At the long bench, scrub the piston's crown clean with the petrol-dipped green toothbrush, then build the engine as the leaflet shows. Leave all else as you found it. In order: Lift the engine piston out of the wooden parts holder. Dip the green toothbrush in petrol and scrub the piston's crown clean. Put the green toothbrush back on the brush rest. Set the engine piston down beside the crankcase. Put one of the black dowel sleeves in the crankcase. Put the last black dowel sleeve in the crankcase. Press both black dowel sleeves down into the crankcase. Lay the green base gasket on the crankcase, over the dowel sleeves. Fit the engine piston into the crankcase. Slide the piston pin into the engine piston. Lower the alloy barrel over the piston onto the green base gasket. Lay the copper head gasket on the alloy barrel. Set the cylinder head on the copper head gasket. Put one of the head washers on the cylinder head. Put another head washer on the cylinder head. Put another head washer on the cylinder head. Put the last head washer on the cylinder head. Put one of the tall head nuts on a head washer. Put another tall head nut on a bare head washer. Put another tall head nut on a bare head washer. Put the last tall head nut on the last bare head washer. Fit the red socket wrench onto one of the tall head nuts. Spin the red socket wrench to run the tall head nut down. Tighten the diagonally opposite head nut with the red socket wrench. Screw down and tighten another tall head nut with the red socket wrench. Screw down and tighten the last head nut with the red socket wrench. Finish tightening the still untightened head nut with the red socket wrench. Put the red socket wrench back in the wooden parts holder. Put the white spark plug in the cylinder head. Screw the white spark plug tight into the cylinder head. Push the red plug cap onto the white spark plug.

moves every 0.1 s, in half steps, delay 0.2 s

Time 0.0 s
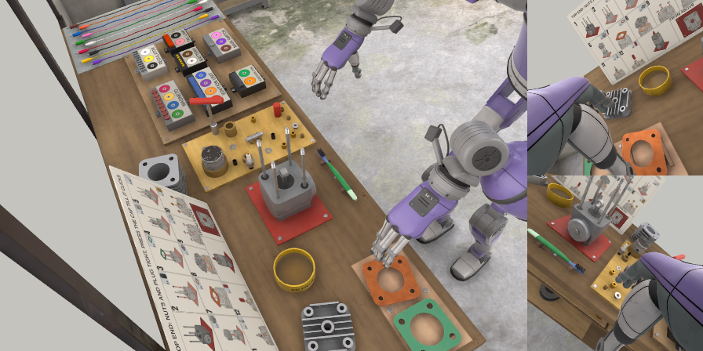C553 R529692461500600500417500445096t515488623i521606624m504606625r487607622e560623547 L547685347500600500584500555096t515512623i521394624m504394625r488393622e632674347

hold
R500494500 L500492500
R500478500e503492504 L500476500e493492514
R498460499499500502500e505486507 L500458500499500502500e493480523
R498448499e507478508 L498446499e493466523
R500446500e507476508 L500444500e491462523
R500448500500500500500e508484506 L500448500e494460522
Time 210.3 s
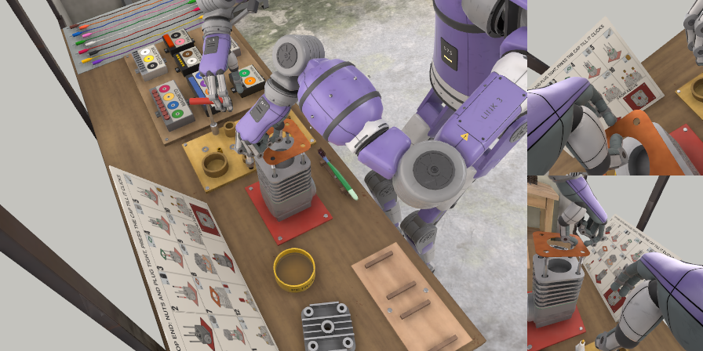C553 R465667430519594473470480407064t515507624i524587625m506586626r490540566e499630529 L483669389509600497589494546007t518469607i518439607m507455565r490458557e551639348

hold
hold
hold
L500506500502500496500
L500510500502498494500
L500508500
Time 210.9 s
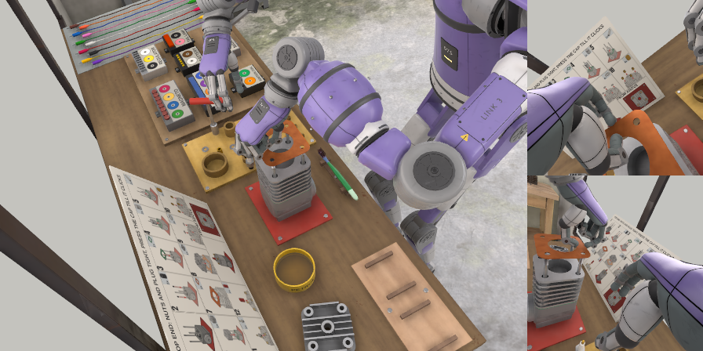C553 R465667430519594473470479407064t515507624i524587625m506586626r490540566e499630529 L483669389509600498589493546007t518469607i518439607m507455565r490458557e551639348

L500502500503500499500
hold
hold
L500502500498500499500
hold
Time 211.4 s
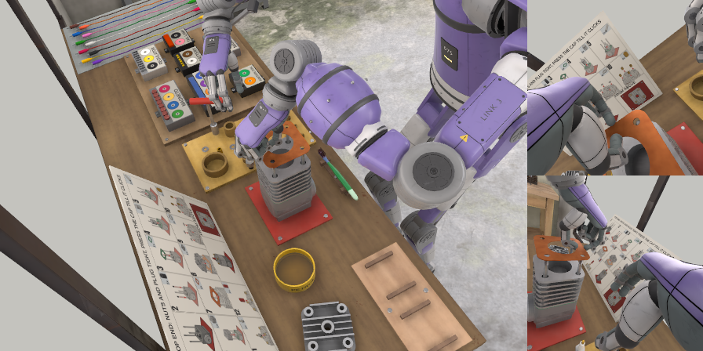C553 R465667430519594473470480407064t515507624i524587625m506586626r490540566e499630529 L483670389510599499588491546007t518469607i518439607m507455565r490458557e551640348

L501502498
L501504498
hold
L501502503
hold
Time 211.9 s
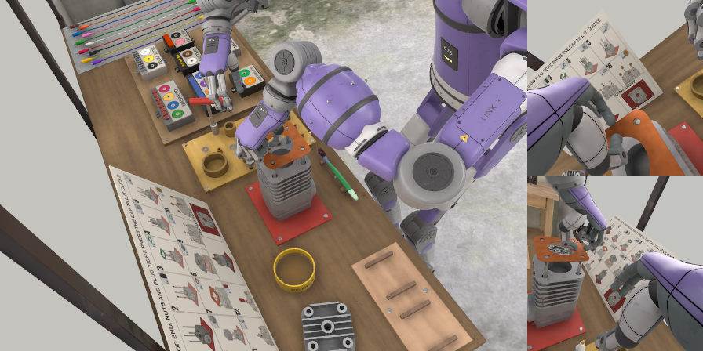C553 R465667430519594473470480407064t515507624i524587625m506586626r490540566e499630529 L483671389511599498588491546007t518469606i518439607m507455565r490458557e551640348

L500502500
hold
L498502499
hold
L500502500
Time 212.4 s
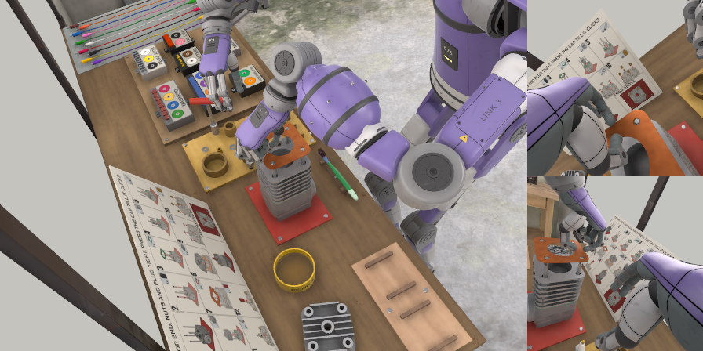C553 R465667430519594473470480407064t515507624i524587625m506586626r490540566e499630529 L483672389511599498588491546007t518469606i518439607m507455565r490458557e551640348

L502504501
L502506501
hold
hold
hold
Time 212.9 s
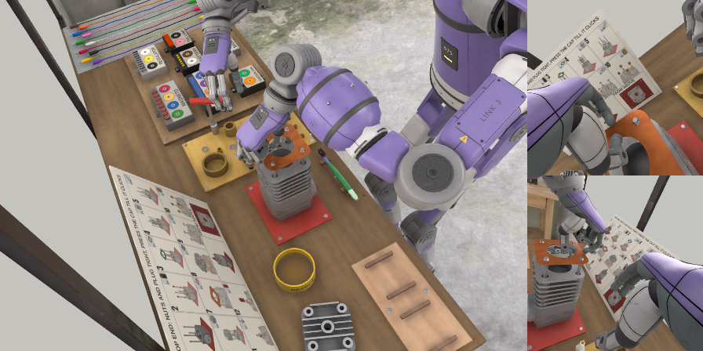C553 R465667430519594473470480407064t515507624i524587625m506586626r490540566e499630529 L483673389511599498588491546007t518469607i518439607m507455565r490458557e551641349

L498510499
L498522499
L500532500
L500534500
L500532500
L500524500
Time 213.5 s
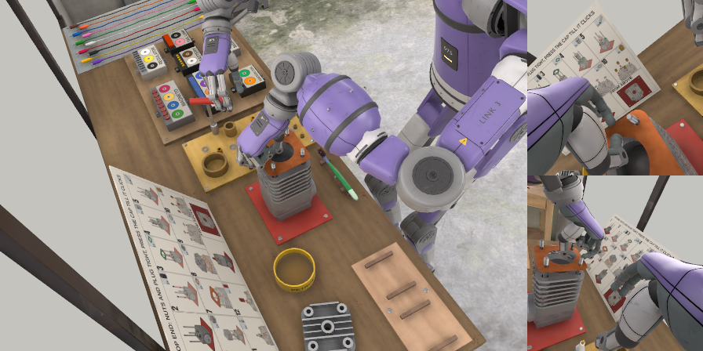C553 R465667430519594473470480407064t515507624i524587625m506586626r490540566e499630529 L483679389511599498588491546007t518469606i518439607m507455565r490458557e552644349

hold
hold
L502500501
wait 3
Lt500498499i500502500
Lt500501500i500501500
Li500499500
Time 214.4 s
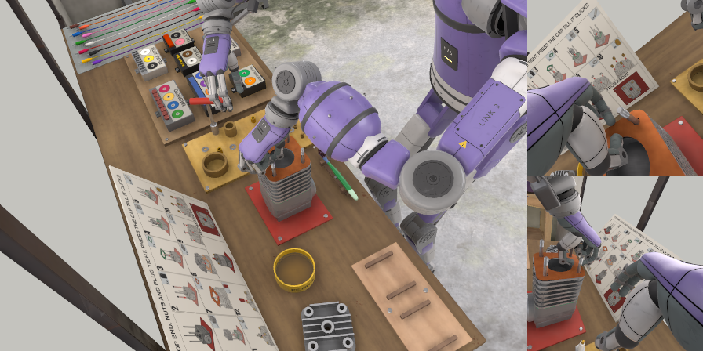C553 R465667430519594473470480407064t515507624i524587625m506586626r490540566e499630529 L483682389511599498588491546007t518469606i518439607m507455565r490458557e553645349

Lt500502500i500498500
Lt500502500i500497500
Lt500503500i500497500
Lt499506499i499494500m500501503r500501503
Lt499505500m500501505r500501505
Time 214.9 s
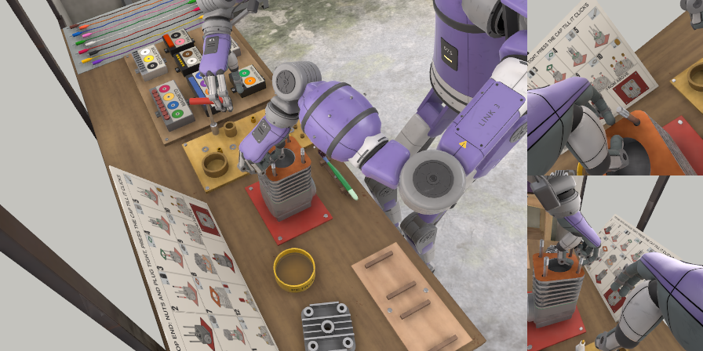C553 R465667430519594473470480407064t515507624i524587625m506586626r490540566e499630529 L483682389511599498588491546011t518471607i518437607m507455565r490458557e553645349

Lt499503500m500500506r500501505
Lm500500506r500501505
Lt500499500r499500506
Lr499500506
Lm500500501r499500506
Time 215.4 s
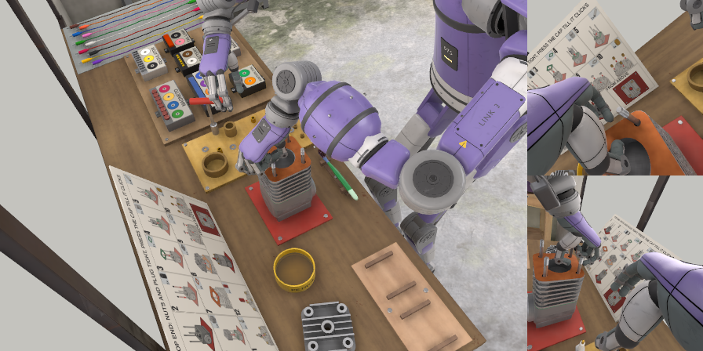C553 R465667430519594473470479407064t515507624i524587625m506586626r490540566e499630529 L483682389511599498588491546018t517476606i517431607m507456572r490460564e553645349

Lr500500504
L500492500
L500480500r501500498
L498462499r500500496
L500446500r500500496e484470496
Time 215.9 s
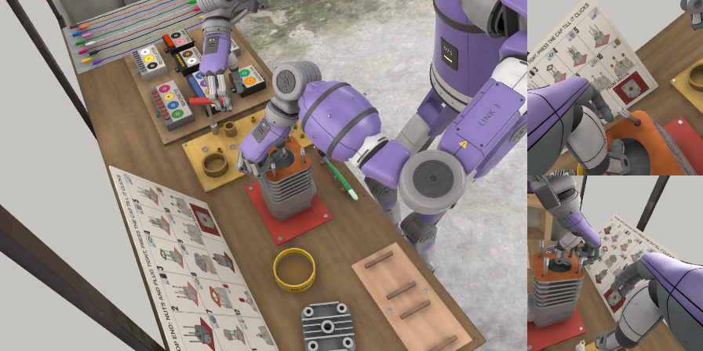C553 R465667430519594473470480407064t515507624i524587625m506586626r490540566e499630529 L483681389511599498588491546017t517475606i517431607m507456574r490460571e553645349

L500444500e484466496
L500458500
L500474500
L500490500
hold
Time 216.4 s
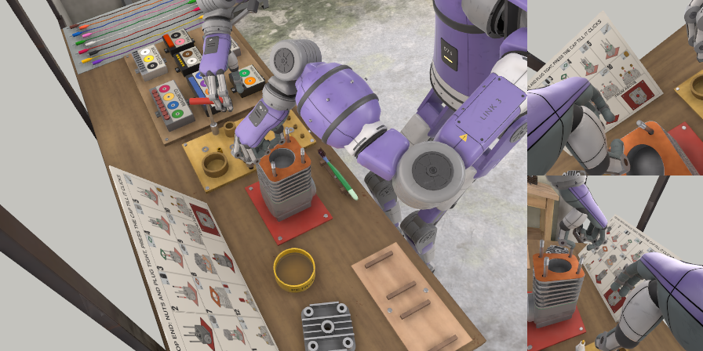C553 R465667430519594473470479407064t515507624i524587625m506586626r490540566e499630529 L483669389511599499588491546017t517475606i517431607m507456574r490460566e550638348

hold
Li500499501
Lt501503504i500496506m499501504
Lt501512513i500485515m499497522
Lt500525517i503473516m498474543
Lt498531512i506470510m500448545
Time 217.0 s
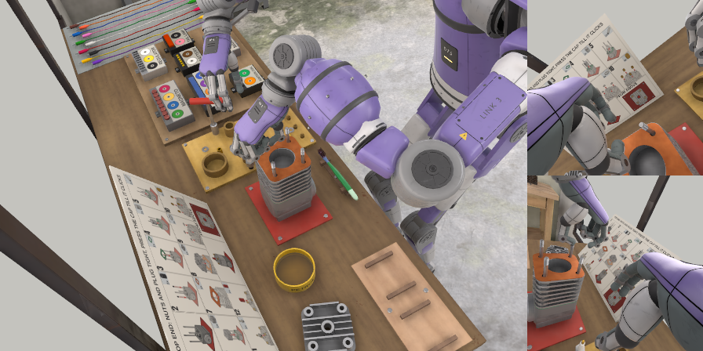C553 R465667430519594473470480407064t515507624i524587625m506586626r490540566e499630529 L483668389511599498588491546023t518479612i517425615m506457581r490460566e550638348

Lt499523504i505483503m500444527
Lt498512499i504494500m502464507
Lt499505499i502497500m501483500
hold
hold
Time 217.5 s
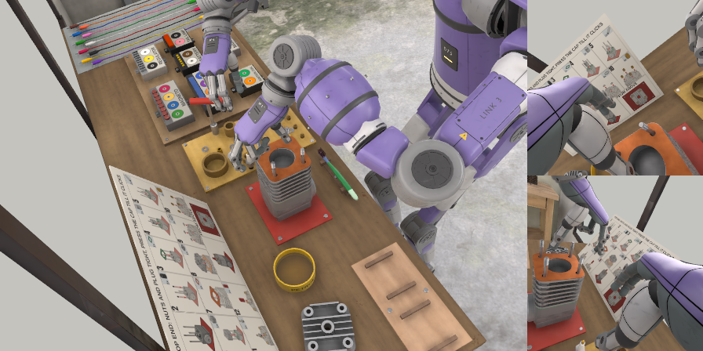C553 R465667430519594473470479407064t515507624i524587625m506586626r490540566e499630529 L483668389511599498588491546096t515511623i523397625m506397625r490460566e550638348

hold
hold
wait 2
L505506487498494499500t500495501i500503501m500501500
L512516470497486501500t500489501i500511501m500506499
L523526449498476504500t500484501i500516501m500511500
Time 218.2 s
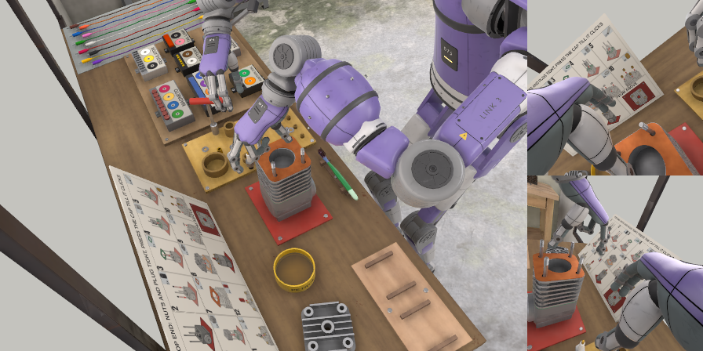C553 R465667430519594473470479407064t515507624i524587625m506586626r490540566e499630529 L483668388511599498587491548096t515511623i524395624m506394626r490460566e550639348

L530534432498470504500t499487500i500513500m500512500
L535540421497466503500t499488500i500512500m500513500
L534540419496464505500t500488500i500512500m500512500
L533540421496464505500t500493500i500506500m500512500e549512470
L535540419496464505500t500495500i500505500m500505500
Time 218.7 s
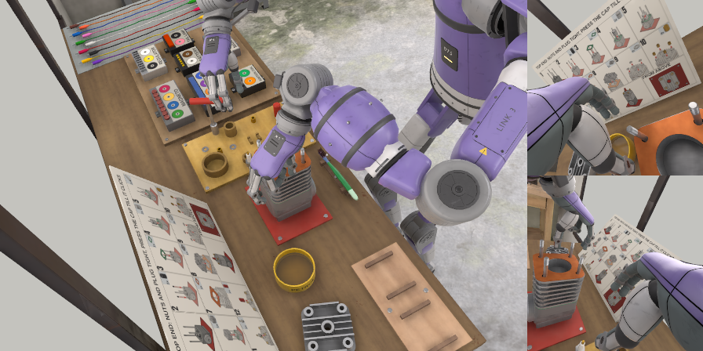C553 R465667430519594473470479407064t515507624i524587625m506586626r490540566e499630529 L491677370508600499571495570061t515490624i524417625m506412625r490460566e562644341

L536540418496464505500m500505500
L534540419497464503500i500502500m500501500
L533542421497464503500t500494500i500503500m500504500r500500497
L535542421496464505500t500499500i500501500m500501500r500500499e538508486
L535542421494464504500t500495500i500503500m500503500r500500499e538504487
